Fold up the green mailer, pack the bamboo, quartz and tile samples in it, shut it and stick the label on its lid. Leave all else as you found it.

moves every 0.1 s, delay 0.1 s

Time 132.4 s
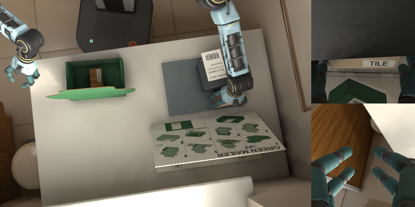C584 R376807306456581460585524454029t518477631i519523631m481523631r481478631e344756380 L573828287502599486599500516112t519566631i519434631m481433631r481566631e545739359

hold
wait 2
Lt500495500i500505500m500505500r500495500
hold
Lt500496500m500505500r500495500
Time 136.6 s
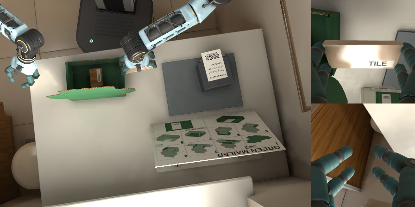C584 R376807306456581460585524454029t518477631i519523631m481523631r481478631e344756380 L480803318501600497598500519105t519560632i519439632m481440632r481560632e543739356

L434499489494506500500e449513470
L434499488494506500500
L434499488494505500500
L442507487494505500500
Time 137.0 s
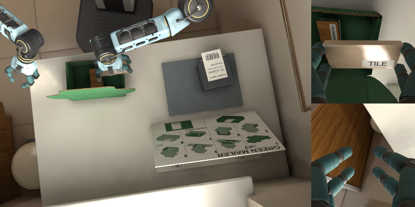C584 R376807306456581460585524454029t518477631i519523631m481523631r481478631e344756380 L457803313502600491599500513105t519560632i519439632m481440632r481560632e524744347

L457521486495504500500
L474525487
L489518492
hold
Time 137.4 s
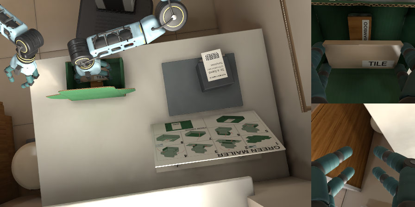C584 R376807306456581460585524454029t518477631i519523631m481523631r481478631e344756380 L443810308502599487600499509105t519560632i519439632m481440632r481560632e512747344

hold
L502500501
hold
hold
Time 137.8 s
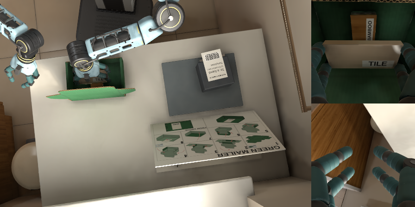C584 R376807306456581460585524454029t518477631i519523631m481523631r481478631e344756380 L442811308501599486600500509105t519560632i519439632m481440632r481560632e512747344

Lt500480503r500470503
L502500500
hold
hold
L501499500
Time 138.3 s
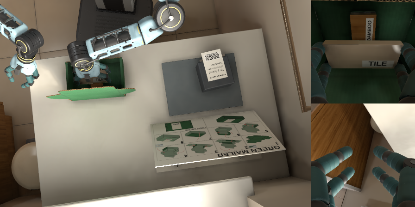C584 R376807306456581460585524454029t518477631i519523631m481523631r481478631e344756380 L443811308501599486600500509105t519560632i519439632m481440632r481560632e512747345

hold
hold
L500516500
L501532499
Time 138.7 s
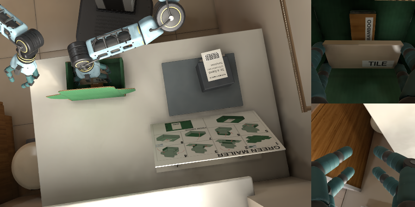C584 R376807306456581460585524454029t518477631i519523631m481523631r481478631e344756380 L443812307501599486600500509105t519560632i519439632m481440632r481560632e512747345

L501534499
L501524500
L501515501
L501511501
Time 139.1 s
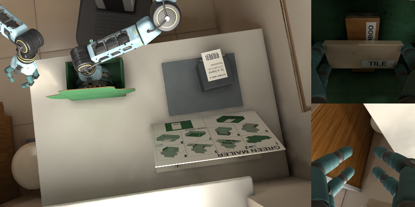C584 R376807306456581460585524454029t518477631i519523631m481523631r481478631e344756380 L443822307501599487600500509105t519560632i519439632m481440632r481560632e510750346

L501506501
hold
L500501501
hold
hold
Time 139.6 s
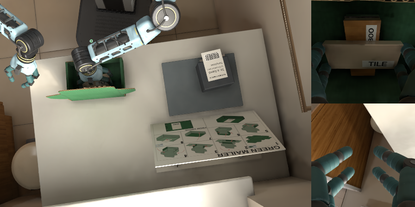C584 R376807306456581460585524454029t518477631i519523631m481523631r481478631e344756380 L443824307501599486600500509107t519561631i519438631m481439631r481561631e509751347

Lt500485503i500524504m500523503r500478503
Lt500495501i500508502m500508502r500493502
Lt500501500i500499500m500499500r500501500
Lt500503500i500497500m500497500r500503500
Lt500503500i500497500m500497500r500503500
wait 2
Lt500501500m500499500r500501500
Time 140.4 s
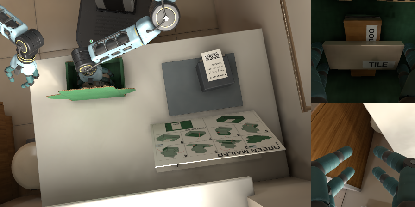C584 R376807306456581460585524454029t518477631i519523631m481523631r481478631e344756380 L443824307501599486600500509112t519566631i519434631m481434631r481566631e509751347

Lm500499500r500501500
Li500499500m500499500r500501500
Lm500499500r500501500
hold
L501497501
L501485502
L500470503
L500453505e510484490
L499445507
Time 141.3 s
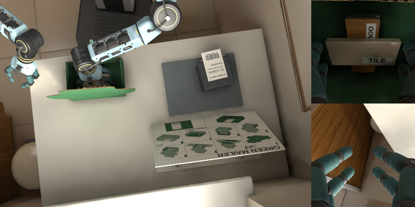C584 R376807306456581460585524454029t518477631i519523631m481523631r481478631e344756380 L443818307501599486600500509112t519566631i519434631m481434631r481566631e512749345

L500457506
L500476505
hold
hold
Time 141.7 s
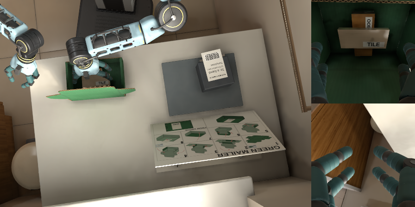C584 R376807306456581460585524454029t518477631i519523631m481523631r481478631e344756380 L443805309501599486600500509112t519566631i519434631m481434631r481566631e514745343

hold
R505494501502492499500m500499500r500502500 L514491502502507503500t500494500i500506500m500506500r500494500
R510488501503485497500t500504499i500493498m500492498r500508498 L528482503504513506500t500488500i500512500m500512500r500488500
R514484501505479496500t500500501i500499500m500499500r500501500 L539475504505518509500t500488500i500512500m500511500r500489500
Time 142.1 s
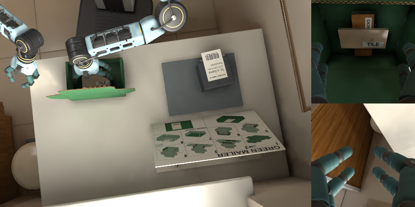C584 R376806306458581459588524458029t518477631i519522631m481522631r481479631e343755380 L445804309499599487600502505109t519562631i519437631m481437631r481563632e519744344

R516483501505478496500t500506499i500491498m500491497r500509497 L541473504505519509500t500489500i500511500m500511500r500489500
R516483500505477496500t500500501i500502501m500502501r500497501 L539474503505520509500t500488500i500511500m500511500r500489500
R515483500505477496500t500499500m500503501r500496501 L536475501504520509500t500488500i500511500m500511500r500489500
R514484500506477496500 L532477499501520509500t500489500i500511500m500511500r500490500
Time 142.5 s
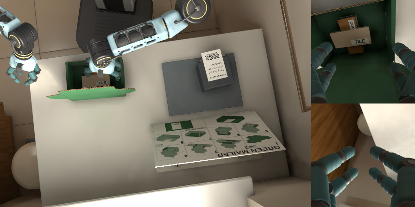C584 R383800306476586455597521487023t518480631i519519631m481519631r481482631e338751381 L459794310485599495597514480075t519544631i519453632m481453632r481547632e535739349

R514483500506477496500 L529479498497520510500t500488500i500511500m500511500r500490500
R515483500505477496500 L527480497494519510500t500488500i500511500m500511500r500489500
R515483500505477496500 L525481497493519510500t500488500i500511500m500511500r500489500
R515483499505477496500 L524482496493519509500t500489500i500512500m500512500r500489500
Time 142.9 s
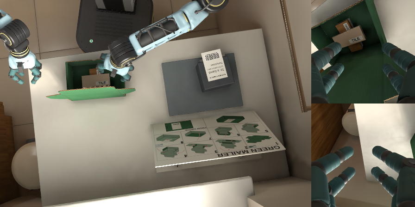C584 R388795305490589456598517512026t518479631i519521631m481521631r481479631e335747380 L468787309474596495589522460051t519531631i519464632m481464632r481536632e546734356

R514484499506477496500 L523482495493519509500t500494500i500512500m500513500r500488500
R514484499506477496500 L523482495493519509500i500502499m500503499r500497499
R514484500505477496500 L522482495492519510500t500493498i500509497m500509497r500490497
R514483500505478496500 L520485494491518510500t500498500i500505500m500504500r500495500
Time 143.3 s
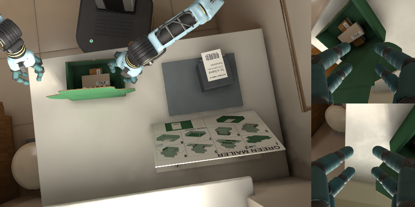C584 R393790305505592462591511539026t518479631i519521631m481521631r481479631e334744378 L475781307462592495574527439033t519523631i519474631m481475631r481526631e554729363

R514483500505478496500 L516488492490517509500t500495498i500509498m500509498r500491498
R515483499506477496500 L511492490488515509500t500502501i500501501m500501501r500499501
R515484497505477495500 L506496488486514509500
R513486494504477495500 L503499486484512509500
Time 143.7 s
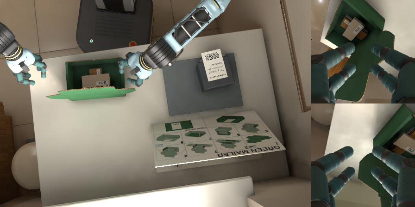C584 R399784305519594471578504563026t518479631i519521631m481521631r481479631e335742375 L480777304450587492557526422023t519519631i519481630m481481630r481520630e557728367

R512488491502478495500 L500501485483512509500t500501500
R511491487500478494500 L499502485482511509500m500499500
R510493483498478493500 L499502485482511509500e501502504
R510495480497478493500 L499502485482511509500
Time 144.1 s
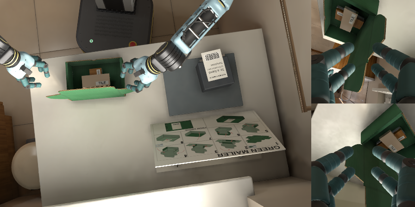C584 R404780300533593481555497583026t518479631i519521631m481521631r481479631e339740370 L480778298438577483541513410026t519521631i519479631m481479631r481521631e558728370

R510495479496478492500 L499502485483510508500
R509495479496478492500 L499502490488507506500
R509495478496478493500
R509495478496478493500
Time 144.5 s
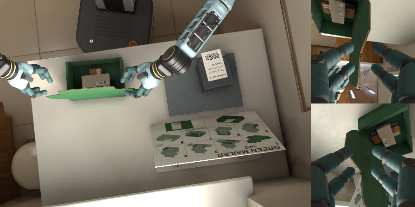C584 R407779294544589487534496594026t518479631i519521631m481521631r481479631e344740365 L480778293431569478532502405026t519521631i519479631m481479631r481521631e558730370

R509495480496479493500
R507496486497485495500 L500499501
hold
hold
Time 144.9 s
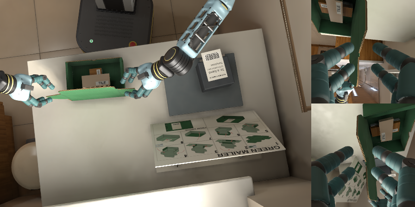C584 R410777287553585496511498599026t518479631i519521631m481521631r481479631e351738360 L480778293431569478532501405026t519521631i519479631m481479631r481521631e558730370

hold
hold
hold
hold
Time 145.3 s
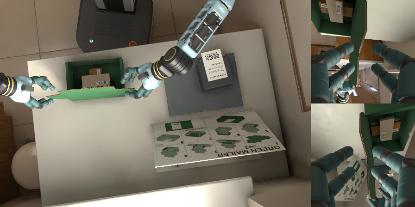C584 R410777287553585495511499599026t518479631i519521631m481521631r481479631e351738360 L480778293431569478532501405026t519521631i519479631m481479631r481521631e558730370

L498499501
hold
L498498502
hold
hold
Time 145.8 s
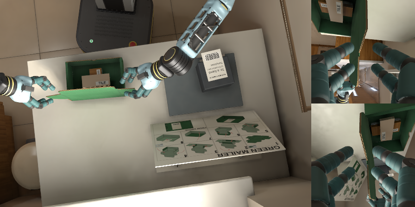C584 R410777287552585495511499599026t518479631i519521631m481521631r481479631e351738360 L480778293431569478532501405026t519521631i519479631m481479631r481521631e558730370

hold
R499510502 L498509501500501500500
R499521503500501500500 L497519501
R500530503 L496527501
R501532503 L497529501
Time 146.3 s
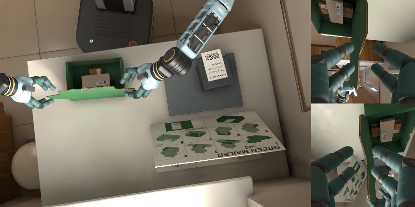C584 R410782287552585495512498599026t518479631i519521631m481521631r481479631e351740361 L479782293430568479531501405026t519521631i519479631m481479631r481521631e557732370

R501533502 L497529502
R501531502500500500500 L498530502
R500522502 L498530502
R500511502 L498528501500500500500
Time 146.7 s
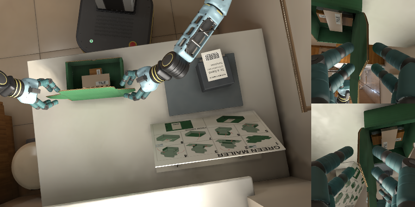C584 R411793287553585496512498599026t518479631i519521631m481521631r481479631e354744361 L478792293430568479531502405026t519521631i519479631m481479631r481521631e554737369

L498519501
hold
hold
hold
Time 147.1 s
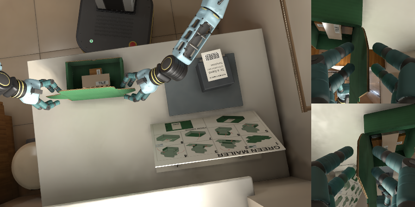C584 R411795288552585495512498599026t518479631i519521631m481521631r481479631e354744362 L478799293430568479530502405026t519521631i519479631m481479631r481521631e553739369

hold
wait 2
Rt500504500i500495500m500495500r500505500 Lt500495500i500505500m500505500r500495500
hold
Rt500504500i500495500m500495500r500506500 Lt500495500i500505500m500505500r500495500
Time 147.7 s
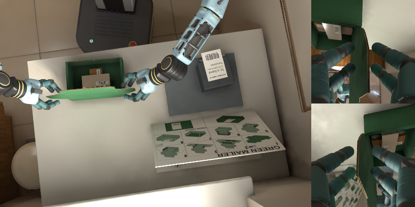C584 R411795287552585495512498599020t518482631i519518631m481518631r481482631e354744362 L478799293430568479531502405019t519517631i519482631m481482631r481518631e553739369

Rt500504500i500495500m500495500r500506500 Lt500495500i500505500m500505500r500495500
Rt500504500i500495500m500495500r500505500 Lt500495500i500505500m500505500r500495500
Rt500504500i500495500m500495500r500506500 Lt500495500i500505500m500505500r500495500
Rt500504500i500495500m500495500r500506500 Lt500495500i500505500m500505500r500495500
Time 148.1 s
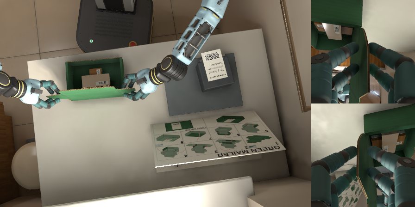C584 R411795287552585495512498599010t518486631i519512631m481512631r481488631e354744362 L478799293430568479531502405008t519512631i519488631m481487631r481512631e553739369

Rt500505500i500495500m500495500r500506500 Lt500499500i500505500m500505500r500495500
Rt500499500i500495500m500500499r500506500 Lt500501500i500505500m500500499r500495500
Rt500499500i500495500m500501500 Li500505500m500499500r500495500
Rt500504499i500496498m500493498r500505498 Lt500492497i500509496m500511496r500491496
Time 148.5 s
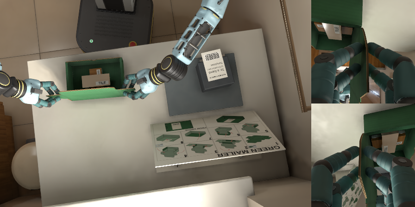C584 R411795288552585495512498599003t518487631i519507631m481512631r481494632e354744362 L478799293430569479530502405002t519512631i519493631m481488631r481507631e553739369

Rt500512495i500487492m500482492r500515491 Lt500484493i500518489m500522489r500482489
Rt500518491i500478486m500473485r500524484 Lt500480490i500525483m500529483r500475483
Rt500518491i500476484m500471483r500526482
Rt500516492
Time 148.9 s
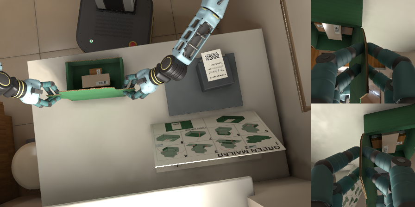C584 R411795287553585495512498599000t518491630i519505630m481509631r481496630e354744362 L478799293430569479530502405000t519508630i519495630m481492630r481505630e553739369

Lm500526484
Ri500477485
R499499502 L500499502
hold
R499499503 L500499503
L500499503
R499499503 L500499504
R499499505500504500500 L499499505500496500500
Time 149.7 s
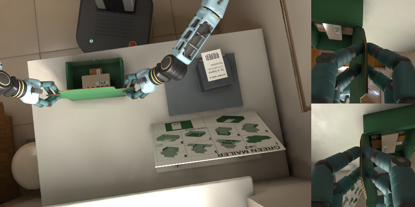C584 R411795288553585495512498599000t518491630i519505629m481509631r481496630e353745362 L478799294430568479530502405000t519508630i519495630m481492630r481505630e553739369

R500499508500511500500 L498499508500489499500
R501498511500518500500 L497499510500483499500
R502498512500521500500 L495499512500480499500e510488508
R502498511500522500500e484503514 L494499511500479500500e508490506
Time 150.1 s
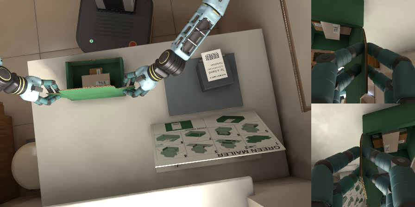C584 R411795290551585486529498596000t518491630i519505629m481509631r481496630e349747367 L477799296436569468546501411000t519508630i519495630m481492630r481505630e556736372

R504499510500522500500 L494499510500478500500
R505499509500522500500 L493499509500478500500
R505499508500522500500 L492499508500479500500
R506499508500522500500 L491499507500479500500
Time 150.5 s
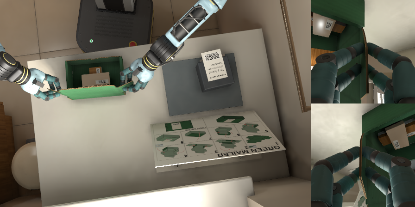C584 R412795293545586474553499585000t518491630i519504629m481508631r481495630e344748371 L476799299446570453567501425000t519508630i519495630m481492630r481505630e558735375

R506499508500522500500 L491499506500478500500
R507498507500522500500 L491499506499478500500i500523485r500476485
R507498506500522500500 L490499505499478500500
R508499506500522500500 L490499504499478500500
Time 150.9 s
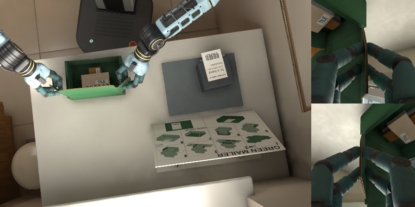C584 R413795295537586464571499570000t519491630i519504629m481508631r481495631e344750373 L474799300458570442581501442000t519508630i519495630m481493630r481506630e556742377

R508499506500522500500 L490499504499477500500
R509499506499522500500 L490499504499478500500
R509499506499521500500 L490500504499478500500
R509500507498521499500i500478486m500474484r500527483 L490500504497478500500
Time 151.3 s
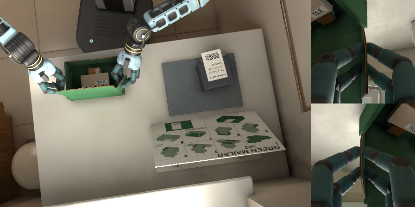C584 R415794296524586455589500546000t519491630i519505629m481507630r481494631e346753374 L472799301477570432595501468000t519508630i519495630m481493630r481506630e549752379

R509501508496521499500 L490501505496478500500
R509502509495521499500 L490502506494479500500
R509502509494521499500 L490502506494479500500
R509502508494521499500 L490502506493479500500
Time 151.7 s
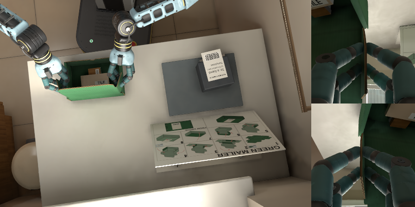C584 R417795298514584447597500525000t519492630i519505629m481507630r481494631e351757375 L469799302492566425599500490000t519508630i519495630m481493630r481506630e540762380

R509502508493521499500 L490503506493479500500
R508503509491517498500 L492504507491483500500
R505506512487510498500 L494506509487489500500
R502508515483504498500 L496509512483496499500
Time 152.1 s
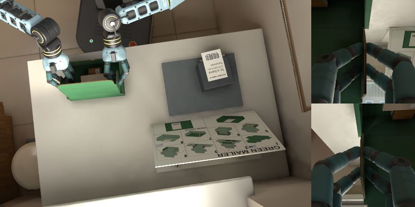C584 R419796300502578438600499502000t519492630i519505629m481507630r481494631e355762378 L467800304510559420599501513000t519508630i519495630m481493630r481506630e530769382

R501510516481500499500 L497511513481499498500
R500511516480499499500 L498512513480501498500
R500512514480498499500 L499512512481501497500
R500513514480498500500 L499513511481502497500m500524485r500474483
